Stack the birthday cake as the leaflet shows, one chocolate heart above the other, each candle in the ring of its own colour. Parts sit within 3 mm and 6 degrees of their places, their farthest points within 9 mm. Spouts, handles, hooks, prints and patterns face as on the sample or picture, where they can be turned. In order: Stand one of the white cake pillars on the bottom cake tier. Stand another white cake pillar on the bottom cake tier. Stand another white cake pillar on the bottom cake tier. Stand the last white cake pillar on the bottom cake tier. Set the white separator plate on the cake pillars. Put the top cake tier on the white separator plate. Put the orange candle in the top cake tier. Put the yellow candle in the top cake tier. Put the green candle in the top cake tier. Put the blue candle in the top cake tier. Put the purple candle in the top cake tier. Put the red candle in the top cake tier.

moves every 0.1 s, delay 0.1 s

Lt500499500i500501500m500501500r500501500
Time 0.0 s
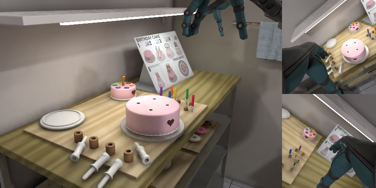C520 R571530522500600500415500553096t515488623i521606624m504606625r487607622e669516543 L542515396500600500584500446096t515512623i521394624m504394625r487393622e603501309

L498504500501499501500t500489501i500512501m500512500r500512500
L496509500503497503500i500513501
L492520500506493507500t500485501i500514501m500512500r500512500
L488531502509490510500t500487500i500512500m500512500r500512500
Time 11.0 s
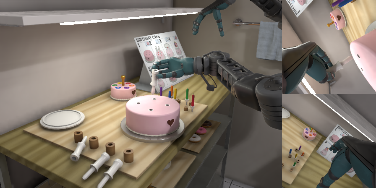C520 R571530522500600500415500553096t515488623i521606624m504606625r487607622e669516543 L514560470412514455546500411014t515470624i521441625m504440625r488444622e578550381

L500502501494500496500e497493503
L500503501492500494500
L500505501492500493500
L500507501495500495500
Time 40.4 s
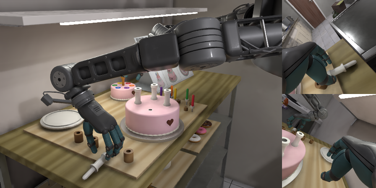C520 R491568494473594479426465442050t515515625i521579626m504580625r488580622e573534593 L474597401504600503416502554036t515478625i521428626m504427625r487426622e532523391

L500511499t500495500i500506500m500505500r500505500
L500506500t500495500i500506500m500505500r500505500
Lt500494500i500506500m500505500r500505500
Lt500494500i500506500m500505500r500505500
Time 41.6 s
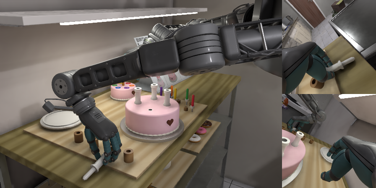C520 R491568494473594479426465442050t515515625i521579626m504580625r488580622e573534593 L474600401504600503416502554015t515467624i521439626m504435626r487444622e532525391

hold
L500498500
L500493500
L502485502502499500500
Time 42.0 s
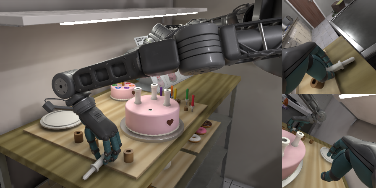C520 R491568494473594479426465442050t515515625i521579626m504580625r488580622e573534593 L474598401504600504416502554015t515467624i521439626m504436625r487444622e532524391

L505475506507497499500e501481483
L510469510513493498500e504479473
Re500500500 L516468515519490498500e508481464
L520471519523488497500
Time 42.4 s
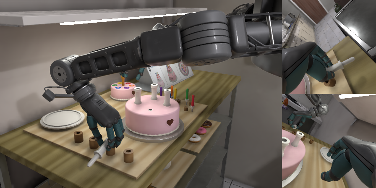C520 R491568494473594479426465442050t515515625i521579626m504580625r488580622e573534593 L478588406505598520412495546015t515467624i521439626m504436625r487444622e533516380

L522474522525487496500
L523476523526486496500
L523478523527486496500
L523478523527486496500
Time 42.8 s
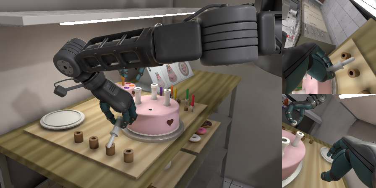C520 R491568494473594479426465442050t515515625i521579626m504580625r488580622e573534593 L487577417502584554404486525015t515467624i521439626m504436625r487444622e540515363

L523478523527487497500
L523478524526487497500
L523479524526486496500
L524480524527486496500e526512471
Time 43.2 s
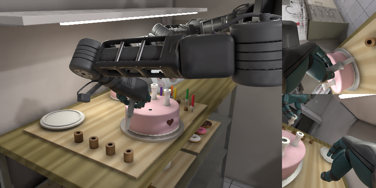C520 R491568494473594479426465442050t515515625i521579626m504580625r488580622e573534593 L496566428492560580401485501015t515467624i521439626m504436625r487444622e551519349

L524482524527487496500
L523488524526487497500
L522495525525487497500
L519501521522489497500
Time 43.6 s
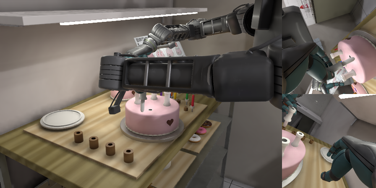C520 R491568494473594479426465442050t515515625i521579626m504580625r488580622e573534593 L506559439476525594403495476015t515467624i521439626m504436625r487444622e562525339

L514504515516492498500
L508504508510495499500
L503503503
hold
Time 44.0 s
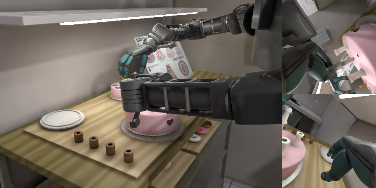C520 R491568494473594479426465442050t515515625i521579626m504580625r488580622e573534593 L509560442470514594405500470015t515467624i521439626m504436625r487444622e566530337

hold
hold
L501502500498500500500
L501505501496500500500
L501507500496500500500
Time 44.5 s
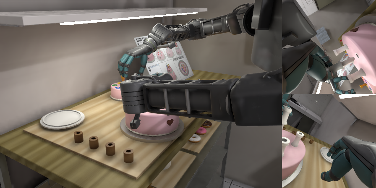C520 R491568494473594479426465442050t515515625i521579626m504580625r488580622e573534593 L509561442470516594405499470015t515467624i521439626m504436625r487444622e566530337

L500509500497500501500
L500511500
L500513500
L500515500
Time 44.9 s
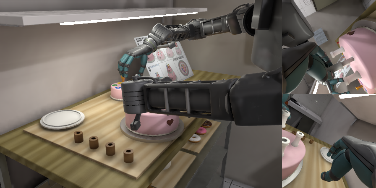C520 R491568494473594479426465442050t515515625i521579626m504580625r488580622e573534593 L509565443470518594405497470015t515467624i520439626m504436625r487444622e565530337

L500517500
L501518500
L501517500
L500515499
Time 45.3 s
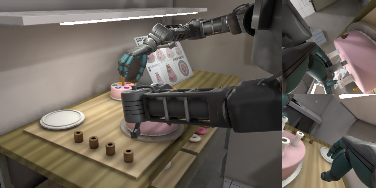C520 R491568494473594479426465442050t515515625i521579626m504580625r488580622e573534593 L509572443470518594405497470015t514467624i520439626m504436625r487444622e565533338

L500511499
L500507500e498498501
hold
hold
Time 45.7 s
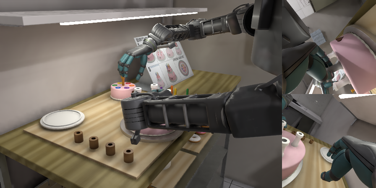C520 R491568494473594479426465442050t515515625i521579626m504580625r488580622e573534593 L509574443470518594405497470015t514467624i520439626m504436625r487444622e564533339

hold
R497502499497504498500 L501502500t502486496i500510497m500506498
R493504499494510495500 L500501500t501495499i500503499m500502499
R489506498491516492500 L500500500500500500500t500501500i500499500m500499500r500499500
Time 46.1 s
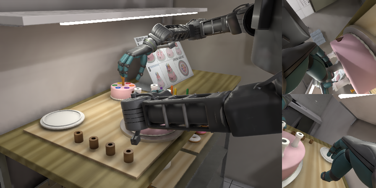C520 R490569494474594477421466449050t515515625i521579626m504580625r488580622e573536592 L509574443470518594405497470016t514468625i520439626m504436625r487444622e564533339

R486507496488520491500 L501499499t500503500i500497500m500497500r500496500
R485508496486523490500 L502497496t500505500i500495500m500495500r500494500
R485508496486524490500 L502493492t500513500i500487500m500488500r500487500
R485508496486523490500 L501487488500499499500i500489500m500492500
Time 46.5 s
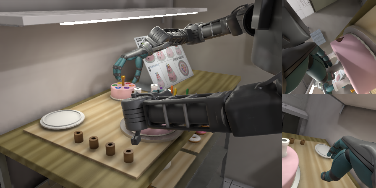C520 R485572492479592468407471477050t515515625i521579626m504580625r488580622e569542587 L509573442470518594405497470024t514472625i520435626m504432625r487439622e565532338

R485508497487522491500 L498482486500496498500t501507500m500496500r500490500
R487506497489519492500 L487479490500490497500r500493500
R491505498492514494500 L477479498500485495500i501500500
R495503499495507497500 L474486503501484495500
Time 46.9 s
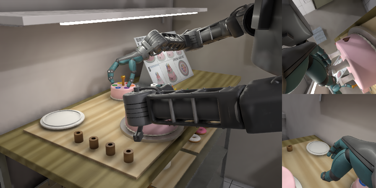C520 R479575490480588458402482510050t515515625i521579626m504580625r488580622e566548582 L506566437462519590408500461041t515481625i520425626m504426625r487427622e569529335

L475495505501486495500
L478501505500487495500
L479501505500487495500
L486500503
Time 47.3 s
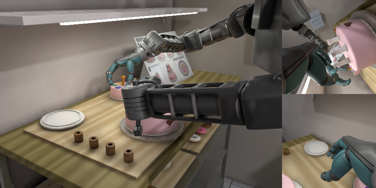C520 R479575490479587456402484514050t515515625i521579626m504580625r488580622e566549581 L495564438446523581418507443040t515481625i521425626m504426625r487425622e568529335

L495500501500497499500
hold
hold
hold
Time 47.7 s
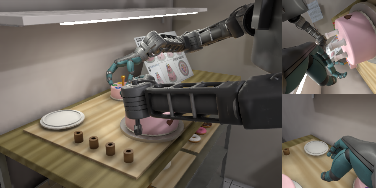C520 R479575490479588456402484514050t515515625i521579626m504580625r488580622e566549581 L492564439442524578421509439040t515481625i521425626m504426625r487425622e568530335

hold
Rt500499500i500502500
Rt500493501i501508501m500504501r500494498
Rt500484501i501514501m501513501r500477488
Rt500478499i502521499m502521500r502461465
Rt500480497i502519497m502522499r502468455
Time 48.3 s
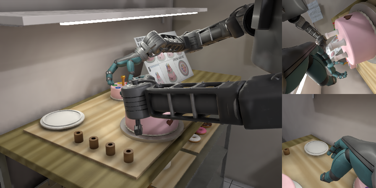C520 R479575490479588456402484514077t515500626i522593627m505592627r488556609e566549581 L492564439442524578421509439040t515481625i521425626m504426625r487425622e568530335

Ri502513498r502484458
hold
Rr500500491
Rr500500497
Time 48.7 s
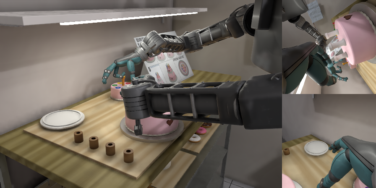C520 R479575490479588456402484514096t515488623i524606624m506606625r490540568e566549581 L492564439442524578421509439040t515481625i521425626m504426625r487425622e568530335

R500500500500501500500t500504501i500497501m500498500 Lt500496500i500504500m500503500r500503500
R498501500498504498500t500518502i500484501m500488500 L496501501500498500500t500494500i500507500m500505500r500505500
R495502499496508496500 L490503503500494498500t500494500m500505500
R491505498492514494500t500514501i500488500m500488500 L481507505501489496500t500494500i500507500m500505500r500505500
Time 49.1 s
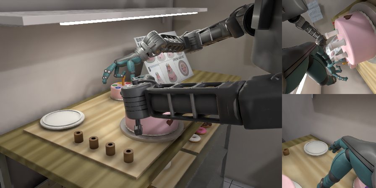C520 R478576490479587455403487520078t515501625i524593626m506597625r490540566e565550580 L491564439440524576423510436030t515476625i521431626m504430625r487429622e568530336

R488506497488519492500t500511500i500489500m500488500 L471510506501484495500t500495500i500507500m500505500r500505500
R486508497487522491500t500512500i500487500m500488500 L464513508500480493500t500495500i500507500m500505500r500505500
R485508497487523490500t500513500i500488500m500488500 L460514510500477492500t500495500i500507500m500505500r500505500
R485508496486523490500t500511500i500488500m500488500 L458515510500476492500t500495500i500507500m500505500r500505500
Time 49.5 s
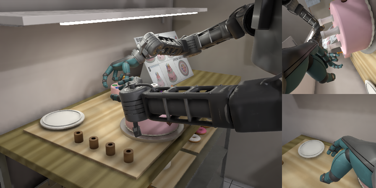C520 R472579488475581447413505548051t515515625i524579625m506583625r490540566e562555573 L476570442424530558444517419018t515470625i521439626m504436625r487435622e563533340

R485508496486523490500t500509500i500495500m500488500 L457516510501475492500t500495500i500507500m500505500r500505500
R486509496486523490500t500502500i500495500m500493500 L457516511501475491500t500495500i500507500m500505500r500505500
R486509496486523490500t500503500i500496500m500495500 L457516511500475491500t500494500i500506499m500506500r500505500
R486508496486523490500t500502499i500497499m500499499 L456515511500476492500t500494500m500506500r500505500
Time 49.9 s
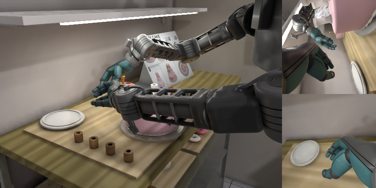C520 R466582487468573440435529570035t515522625i524572625m506572625r490540566e558559563 L458577445413540530478522405005t516464625i521447626m504442626r487441622e556538348

R486508496487523490500t500501500i500498500m500499500 L456515511500476492500t499494500m500506500r500505500
R486508496487523490500t501504499i500498500m500498500e488497481 L456516511500476491500t499494500m500506500r500506500
R486508496486523490500t501509498i499496499m500495499r500500497 L456515511500475491500t500494498i499503499m500502499
R485507497486523490500t500501500i500499500m500498500r501500500 L455516511500475492500t501490496i499506498m500502498e477511549
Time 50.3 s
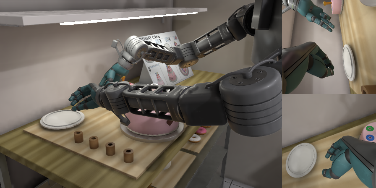C520 R461585485459568438463549579030t515525624i524569625m506570625r490540566e553559554 L441583447413550504509523403000t515459625i521448626m504448626r487447622e545541363

R486509496486523490500i500501500r500500501e489495481 L455516511500476492500t501488495i499508497m500502498
R486508495486523490500e488492482 L457516510500477492500t501496499i500504499m500501500
R486507496487523490500 L458512510500479493500
R486508495486523490500t500499500m500501500 L468509508500483494500
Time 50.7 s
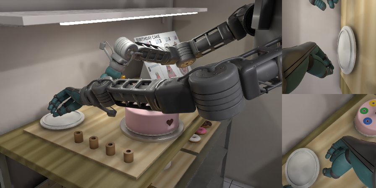C520 R454588483449562441497568573028t515525624i524569625m506569625r490540566e549558545 L423590451423560476543521412000t514458624i521448626m504449625r487449622e537543388

R487509495486522490500t500499500e491492481 L479507505500488496500
R487509495486522490500e488484486 L489504502500493498500
R486507496487523490500e488481487 L495501501i500503499
R487506496488520492500e489483489
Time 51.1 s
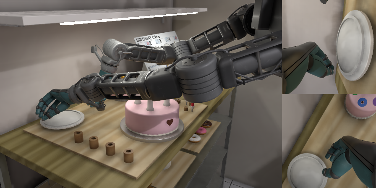C520 R448592481439559447529579554030t515524624i524569625m506570625r490540566e545552538 L416593452431564466557518420000t514458625i521449626m504449625r487449622e535542401

R491505496491515494500e492488490
R495503498495509496500 L500500500
hold
hold
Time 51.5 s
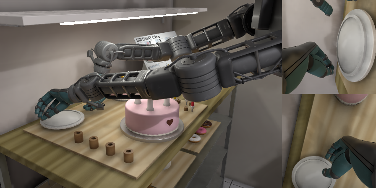C520 R445594480434559453545581538030t515524624i524569625m506570625r490540566e543549535 L416593452431564466557518420000t515458625i522449626m504449625r487449622e535542401

Lt501497499
hold
Lt500497498
hold
L500499499t501496499
Lt501496499
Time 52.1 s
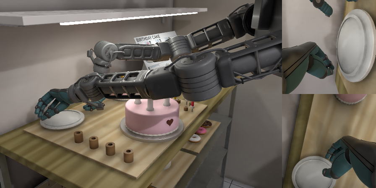C520 R445594480434559453545581538030t515524624i524569625m506570625r490540566e543549535 L416592452431564466557518420000t514459624i522449626m504449625r487449622e535542401

hold
hold
L500506501
L500511502
L500513502
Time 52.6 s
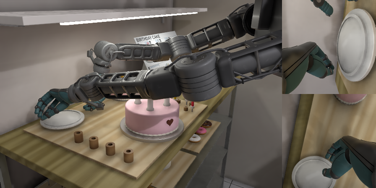C520 R445594480434559453545581538030t515524624i524569625m506570625r490540566e543549535 L415594452431564466557518420000t515458624i522449626m504449625r487449622e535543402

L500510502
L500508501
L500507500
R500500500
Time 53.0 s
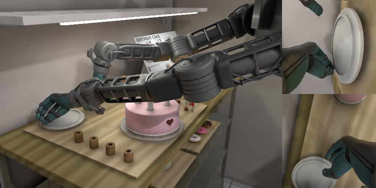C520 R445594480434559453545581538030t515524624i524569625m506570625r490540566e543549535 L415598452431563466557518420000t515458624i522449626m504449625r487449622e536544405

hold
hold
L501501500
hold
R500501501
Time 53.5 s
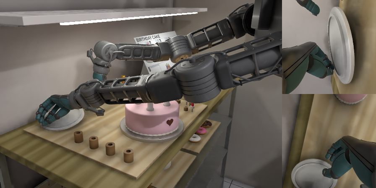C520 R445594480434559453545581538030t515524624i524569625m506570625r490540566e543549535 L415598452431563466557518420000t515458624i522449626m504449625r487449622e536545405

R499506503500499501500
R497512504501498502500
R494512501501498502500
R491508496
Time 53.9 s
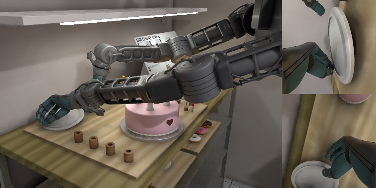C520 R443598481434558452542581540030t515524624i524569625m506569625r490540566e543550535 L415598452431563466557518420000t515458624i522449626m504449625r487449622e536545405

R489503493500499501500
R490502493
hold
R499501498m501503501
